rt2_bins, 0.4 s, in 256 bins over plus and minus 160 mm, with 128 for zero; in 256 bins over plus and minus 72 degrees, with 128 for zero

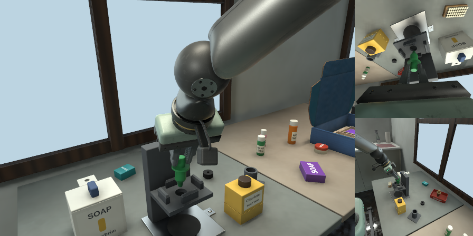R 412 112 181, 51 -14 -85, 26 96 0, 19. Camera 38 348 413, 81 -50 -31, -54 -84 -4

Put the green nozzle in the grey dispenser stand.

0 128 128 125 128 127 129 231
